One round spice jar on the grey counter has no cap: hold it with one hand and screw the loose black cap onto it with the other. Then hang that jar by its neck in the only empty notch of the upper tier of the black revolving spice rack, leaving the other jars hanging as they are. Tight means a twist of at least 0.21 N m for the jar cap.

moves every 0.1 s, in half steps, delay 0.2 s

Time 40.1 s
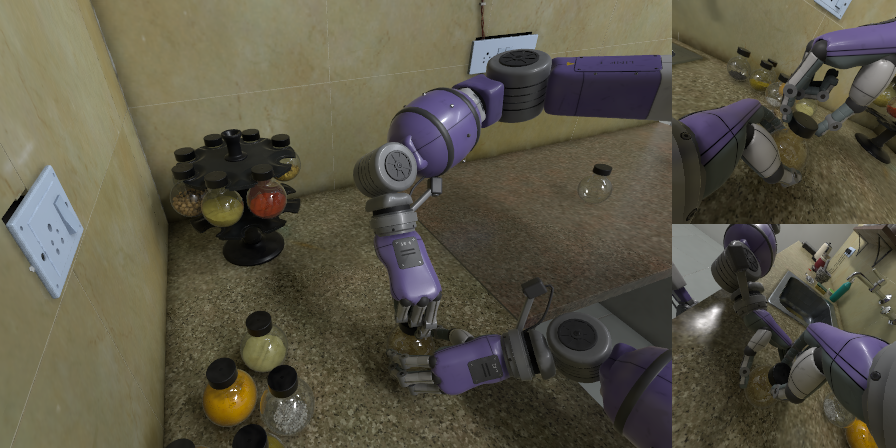C534 R524609345500600502508502400020t515522624i515569625m506545563r490543556e575542415 L525624346447550569579500561063t516491624i522414625m504413625r488418622e613590268

R500502500497564501500
R500502500497536501500
R502502501498514499500
hold
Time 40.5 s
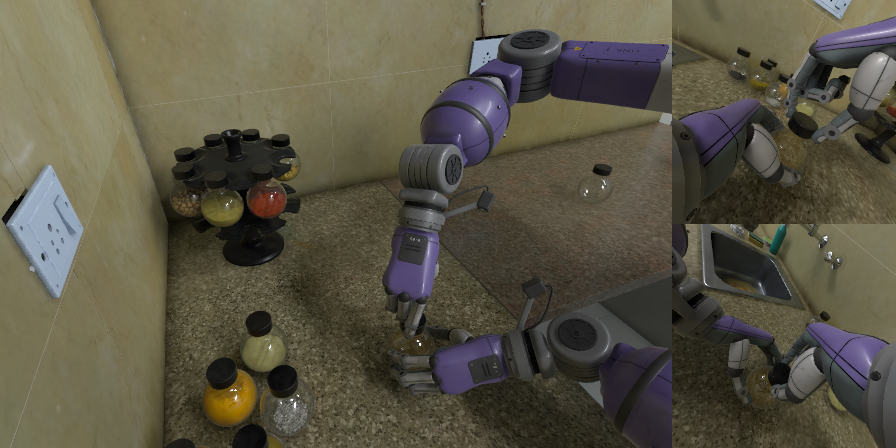C534 R524609345500600501457501410020t515522624i515569625m506545563r490543556e579538420 L525624346447550568579500561063t515491624i522414625m504413625r488418622e613590268

hold
R500502500500498500500t502516496i501485496
R500504500500496500500t501505499i501495499
Rt500499500i500501500
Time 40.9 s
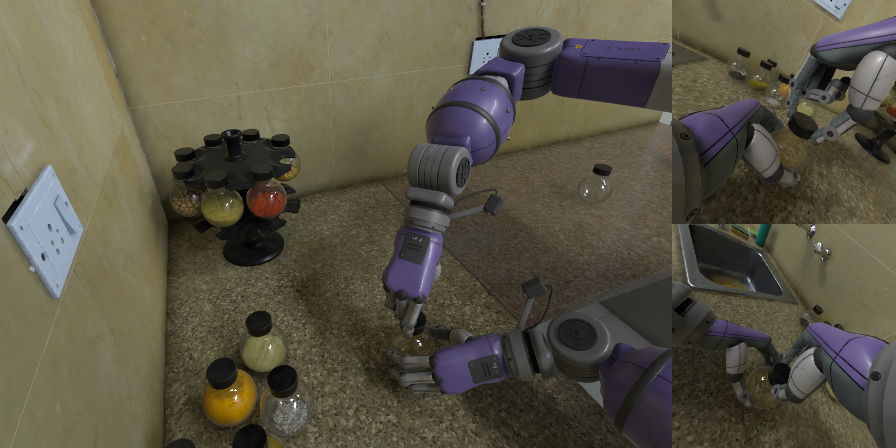C534 R524609345500600500452500412020t515522624i515569625m506545563r490543556e580537421 L525623346447551568579500561063t515491624i522414625m504413625r488418622e613590268

Rt500499500i501501500
Rt500498500i500501500
R502502501500496500500t500497500i500501500
R502500501500478500500t500494500i500505500m500499502r500499502
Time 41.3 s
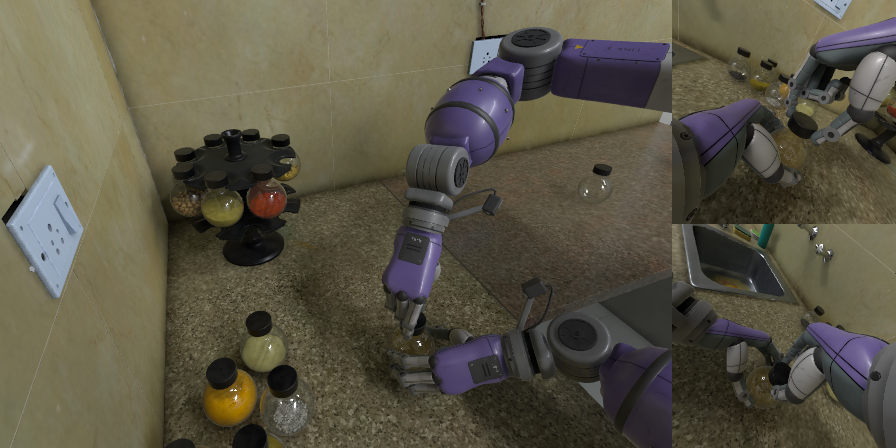C534 R524609345500600500453500411023t515521624i515572625m506545563r490543556e580538420 L525623345447550568579500561063t516491624i522414625m504413625r488418622e613590268

R500498500500454500500t500496500i500506500m500499505r500499505
R501498498500430500500i500506500m500499506r500497506e480526475
R501498498500410500500i500502500m500500506r500498507
R502500501500402500500m500500506r500499505
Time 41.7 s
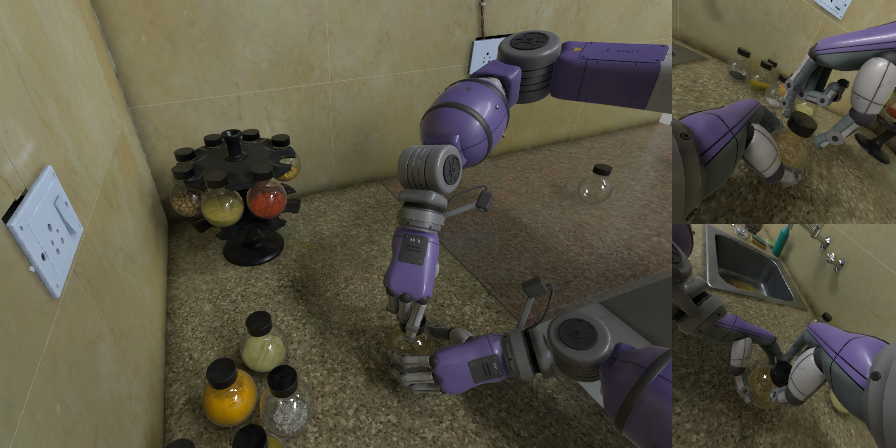C534 R524609345500600501476501403030t515516624i515577625m506544566r490542559e577541418 L525623345447550568579500561063t517491624i522414625m504413625r488419622e613590268

R500500500500402500500m500499505r500500504
R501498498500400500500
R500500500500402500500m500500502
R502500501502400501500
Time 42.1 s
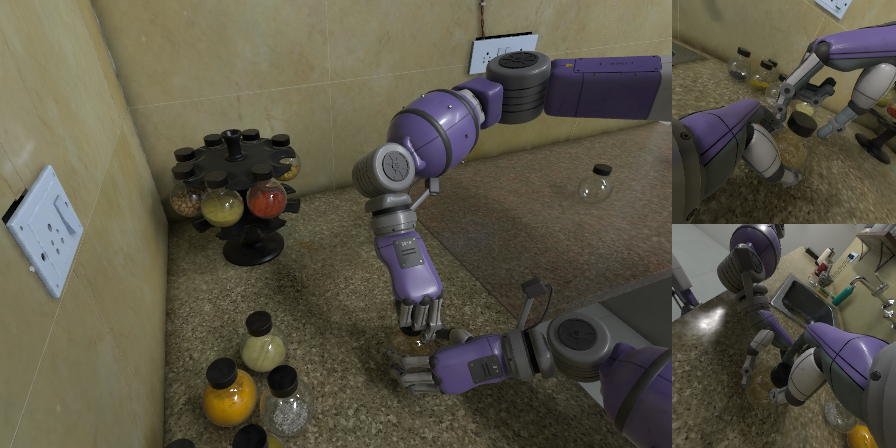C534 R525609345500600500545500411031t515515624i515578625m506544573r490540565e568545402 L525623345447550568579500561063t517491624i521414625m504413625r488419622e613590268

R500500500502402501500e467494400
R499500502502402501500
R498498504504404502500 Lt499477497i498513499r501502500
R498498504504416502500
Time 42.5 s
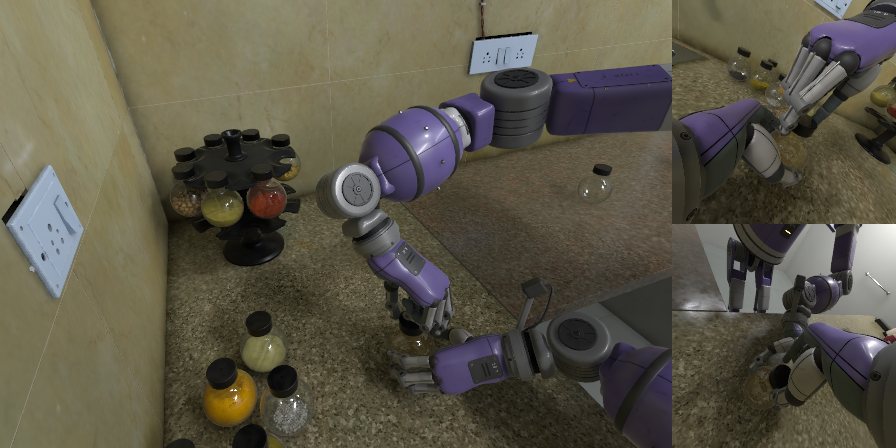C534 R525609345500600498593499464031t515515624i515578625m506544574r490540566e562545382 L525623345447550568579500561063t517491624i521414625m504413625r488419622e613590268

R497498501504438502500
R497500501504464502500
hold
hold
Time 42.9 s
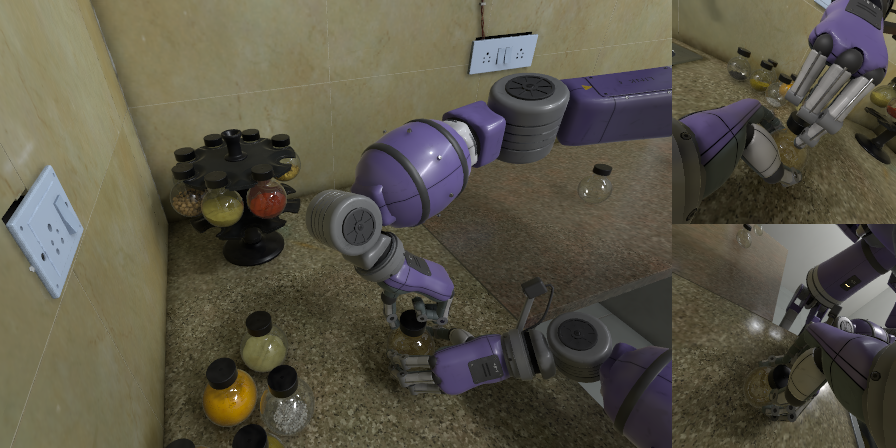C534 R525609345501600500598500518031t515515624i515578625m506544574r490540566e560545373 L525623345447550568579500561063t516491624i520414625m503413625r488419622e613590268

R499500502500500500500
hold
hold
hold
R499500497t500505500i500495500
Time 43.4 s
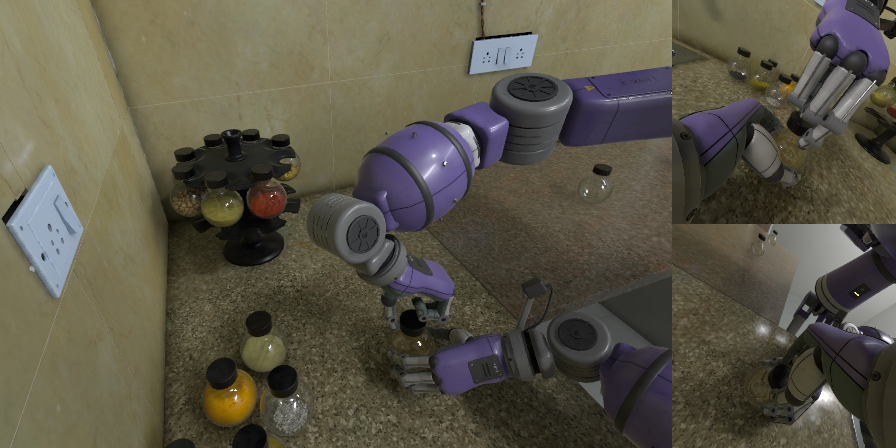C534 R525609345500600500598500521031t515515624i515578625m506544574r490540566e560545373 L525623345447550568579500561063t516491624i520414625m503413625r488419622e613590268

R497500497
Ri500495500
Rt500504500i500495500
Rt500499500i500495500
Ri499495500
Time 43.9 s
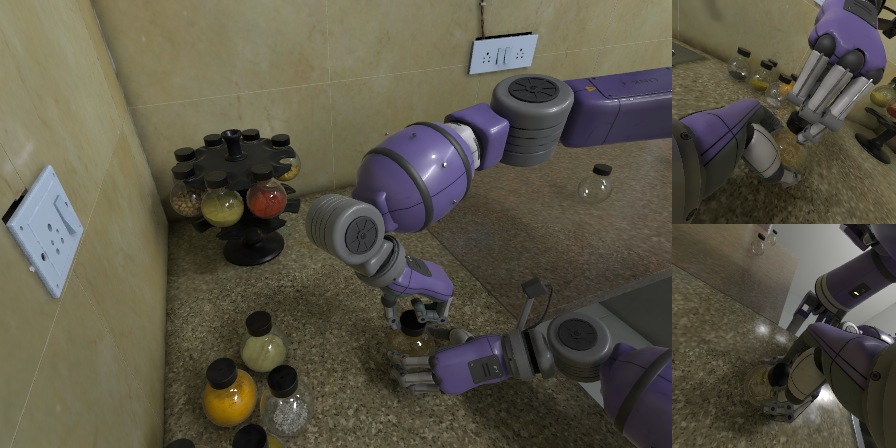C534 R525609345500600500598500521024t515519624i515573625m507544574r490540566e560545372 L525623345447550568579500561063t516491624i520414625m503413625r488418622e613590268

Rt501501500i500499500
Rt501509499i501492498m500500499r500500499
Rt501517497i502485496m500500497r500500497 Lt499477497i500513500
Rt502521495i503481494
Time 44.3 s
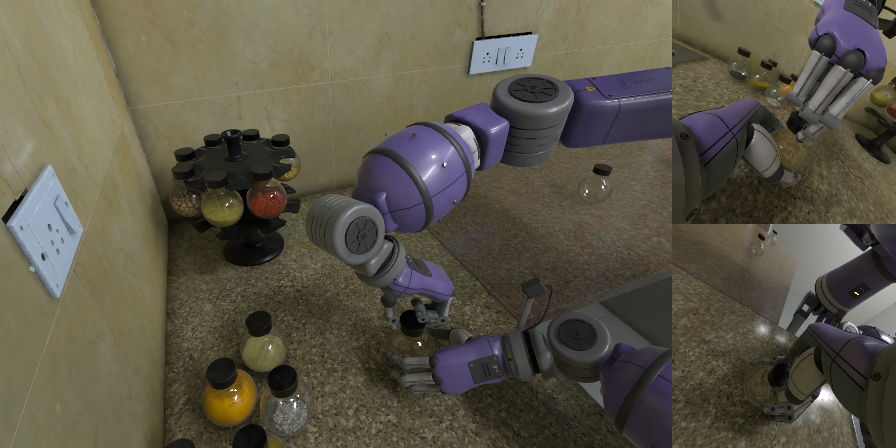C534 R525609345500600500598500521023t515519624i515570626m507544574r490540566e560545372 L525623345447550569579500561063t516491624i520414625m503413625r488418622e613590268

Rm500500497r500500497
Rt502520495i503480494m500500497r500500497
Rm500500497
R501500498500504500500m500500497r500500497
